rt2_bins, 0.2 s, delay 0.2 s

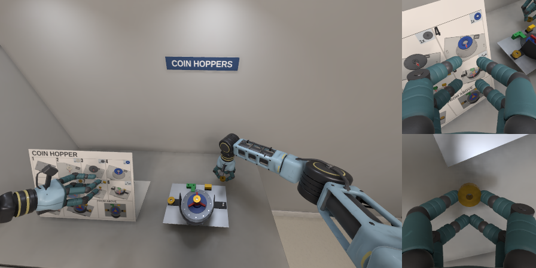R 552 -172 48, 1 0 -100, 49 87 0, 22, tips 19 -19 131, 19 20 130, -19 7 126, -19 -6 126. L 442 331 228, 63 -53 -57, -64 -76 0, 18, tips 18 17 130, 19 -17 131, -19 -17 131, -19 17 131. Base. Camera 140 -8 664, 77 -8 -63, -11 -99 0

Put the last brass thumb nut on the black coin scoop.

0 98 132 135 127 128 58 238 128 128 128 128 128 128 128 128 128 128 128 128 128 128 128 128 128 128 213 128 128 128 128 128 128 128 128 128 128 128 128 128 128 128
